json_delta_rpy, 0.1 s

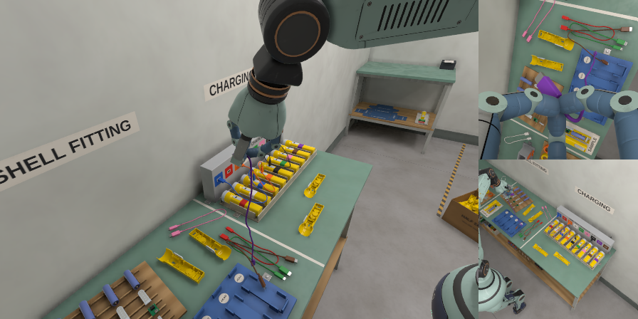R 488 241 427, 38 -11 -92, -88 25 -40, 0, tips 0 -6 131, 8 4 133, -9 3 133. Base. Camera 243 573 679, 52 -67 -53, -80 -59 -4

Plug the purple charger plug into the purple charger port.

{"arm": {"position": {"x": 2.0, "y": -1.5, "z": 15.5}, "rotation": {"roll": 0.0, "pitch": -0.3, "yaw": 1.4}}}
